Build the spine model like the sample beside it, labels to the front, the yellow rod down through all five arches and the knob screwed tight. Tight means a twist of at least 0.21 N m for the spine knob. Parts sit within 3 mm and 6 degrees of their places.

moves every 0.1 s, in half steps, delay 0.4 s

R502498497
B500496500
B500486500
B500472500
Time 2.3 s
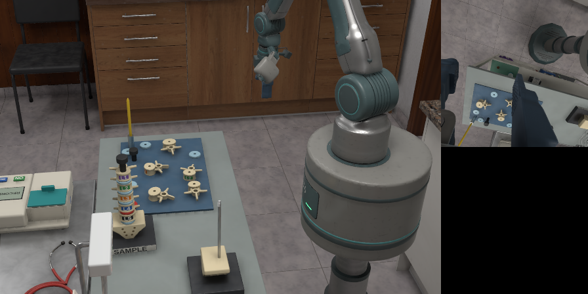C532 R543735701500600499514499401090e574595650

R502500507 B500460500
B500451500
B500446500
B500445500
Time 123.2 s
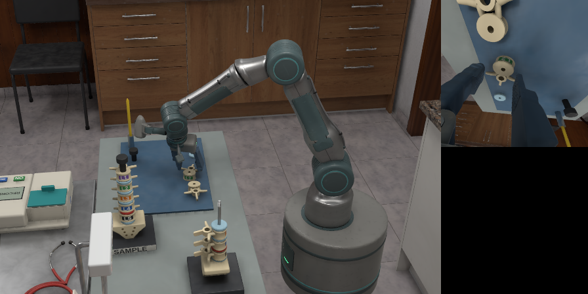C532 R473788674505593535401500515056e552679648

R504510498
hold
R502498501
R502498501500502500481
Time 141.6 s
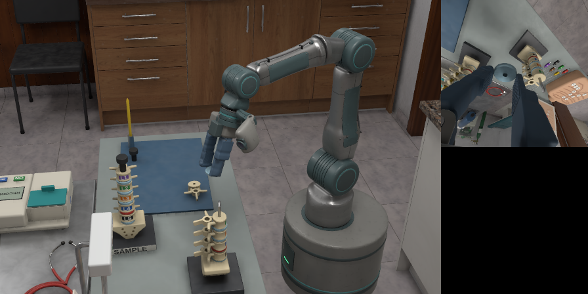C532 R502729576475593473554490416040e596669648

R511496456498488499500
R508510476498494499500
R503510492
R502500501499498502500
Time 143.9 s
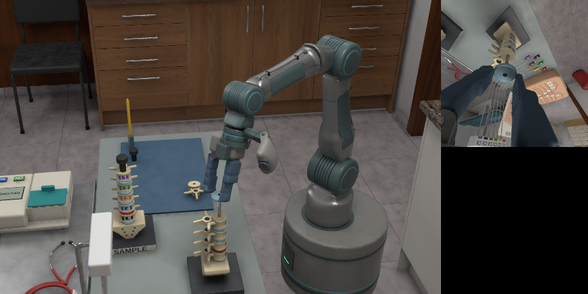C532 R507730549482593467571489430040e586670638

R503504502
R502514501
R502522501
R502526501
R503534502
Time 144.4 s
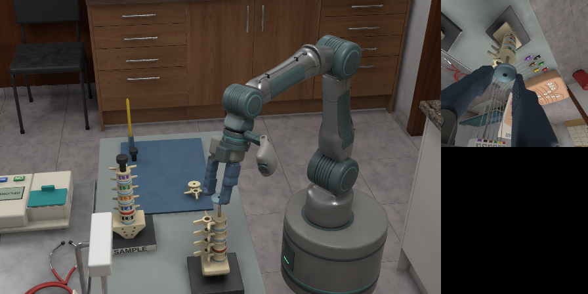C532 R507731549482593467571489431040e586670638

R502542504
R502536504
R500522503
R503508502
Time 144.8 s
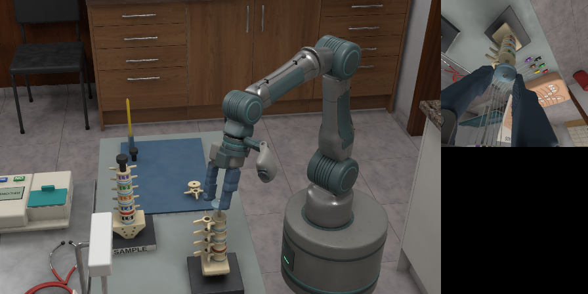C532 R507736549482593467571489431040e586670638

hold
hold
hold
hold
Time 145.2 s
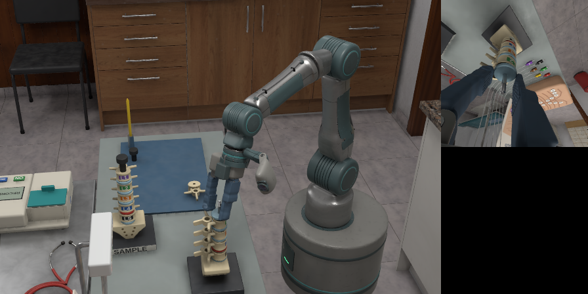C532 R507744549482593467571489431040e585670637

R502500501500500500513
hold
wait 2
R503496502
R504496501
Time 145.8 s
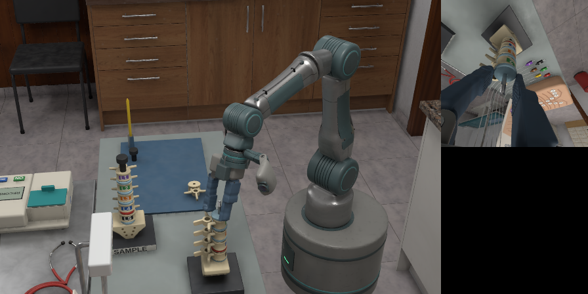C532 R507744549482593467571489431040e586670637

R506496499
R506496499
hold
hold
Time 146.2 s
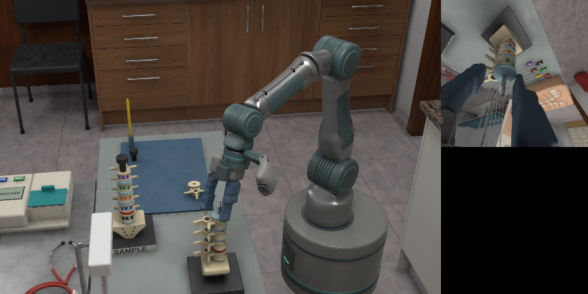C532 R507745549482593467571489430053e585670637

hold
R513488512
R525478526
R542464544
R551460558
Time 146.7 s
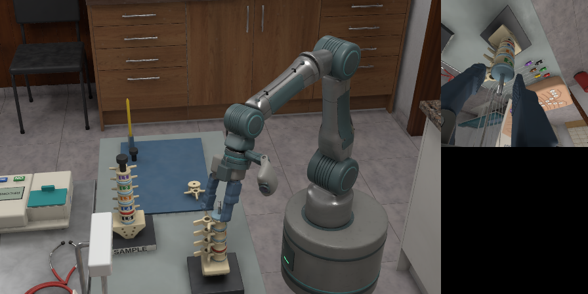C532 R508745549482593467571489430053e586670637

R540476577501492498500
R516502592503482500500
R491524596504476501500
R478538596506474502500
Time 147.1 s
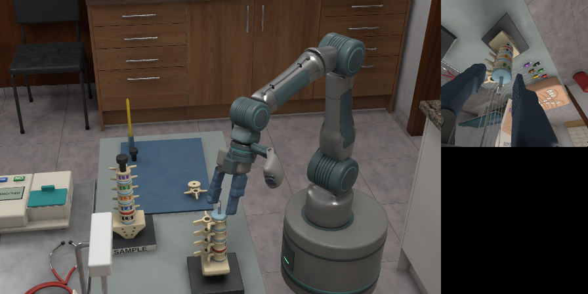C532 R513741553482593467571489430053e591669643

R472546594506474502500
R470546593506474502500
R470544593506472502500
R471544596506472502500
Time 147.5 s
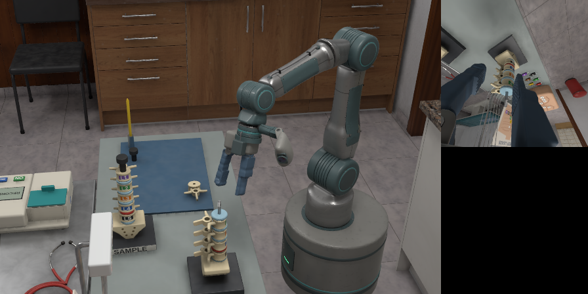C532 R517740572485593466579490439053e601670652

R471546596506474502500
R469546594506474502500
R469546594505474504500
R472546594505474504500
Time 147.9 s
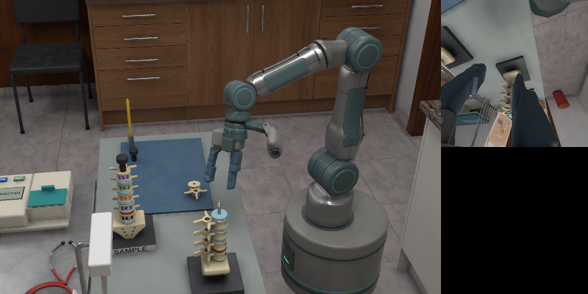C532 R511750592491593465590492456053e603670650

R472546594506474502500
R469546594506472502500
R469544594505472504500
R469544594505474504500
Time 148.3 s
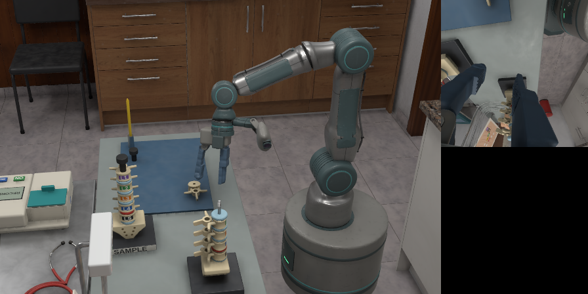C532 R504760612496594466597495476053e596669647

R472548591505476504500
R474550585505476504500
R478548569503480502500
R484546551503486502500
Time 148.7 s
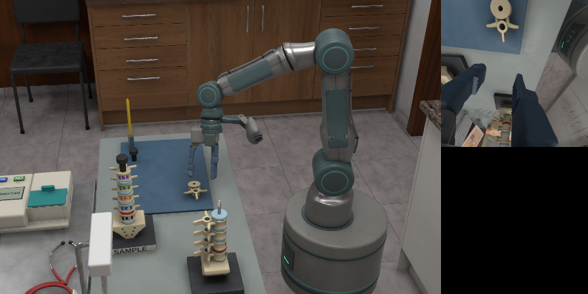C532 R498769632501594467600497496053e584670647

R492544531503492502500
R496538515
R498520506503498500500
hold
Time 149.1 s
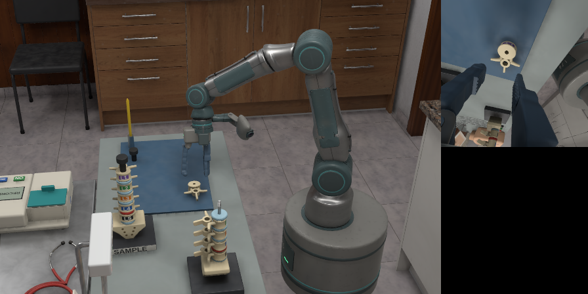C532 R492780650505595468599499514053e571672652

R503498500502500501500
hold
R501498498
hold
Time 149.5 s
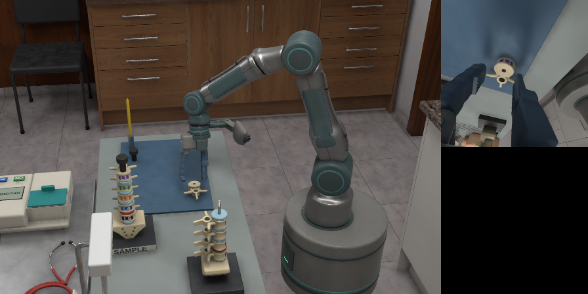C532 R491788654506595469598500518053e565674654

hold
R502498497
R501498496
hold
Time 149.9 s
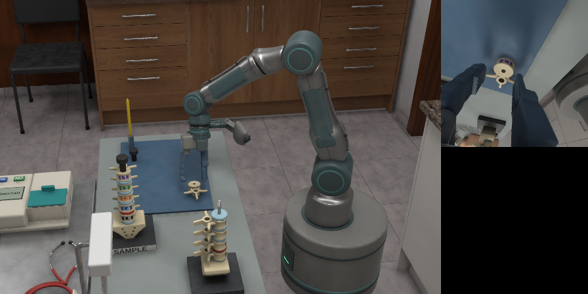C532 R491788654506595470598500518053e565674654

hold
hold
R503516500
R502534501
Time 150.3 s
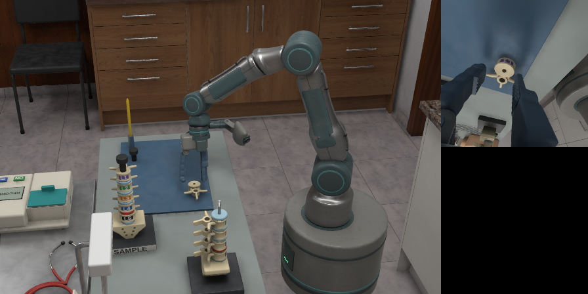C532 R491788654506595470598500518053e565674654

R502534501
R502522501
R503510500
hold
R501498498
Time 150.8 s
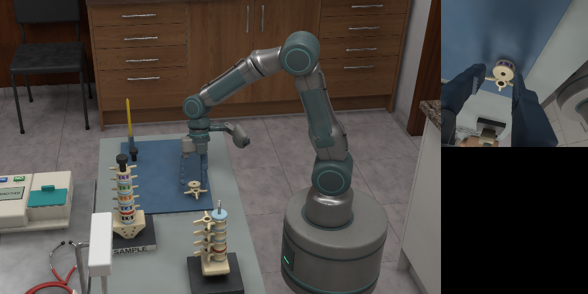C532 R491792654506595470598500518053e563675655

R501496498500500500481
R501498498
hold
hold
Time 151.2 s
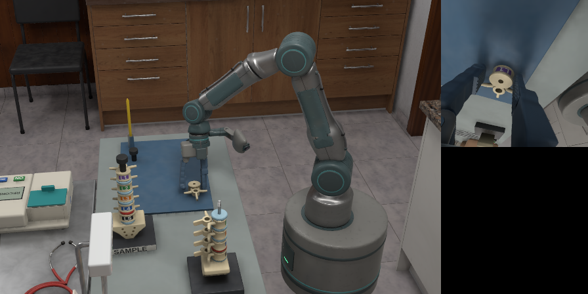C532 R490795654506595470598500518053e561676655

hold
hold
hold
hold
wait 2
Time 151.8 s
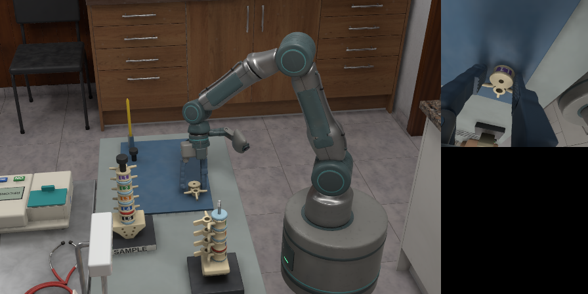C532 R490795654506595470598500518044e560676655

R502480497500502500490
R503460492500504500500
R505444476500510500500
R508436456500518500500
R511434436499526502500
R513438422499532502500
